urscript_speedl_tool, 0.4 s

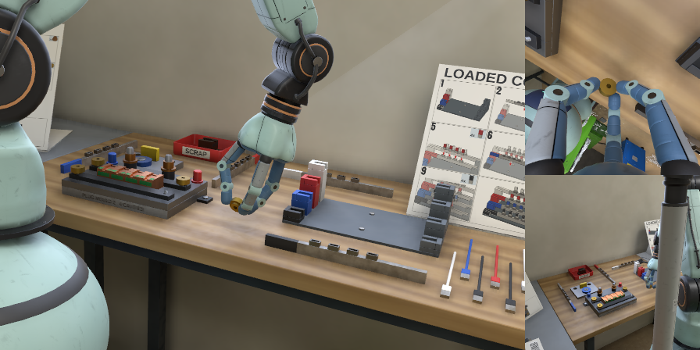R -6 334 875, -29 95 -7, 87 24 -43, 19, tips 0 -28 148, 13 7 149, -6 7 147. Base. Camera 381, 2 31 95, 100 -7 0

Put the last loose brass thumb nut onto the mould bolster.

speedl(in_tool([0.039, -0.044, 0.004, 0.04, 0.88, -0.60]), a=5)
rq_move(248)
set_thumb([0.000, 0.000, 0.000])
set_index([-0.002, 0.002, -0.001])
set_middle([-0.005, -0.004, 0.000])
set_base([0.000, 0.000, 0.000])
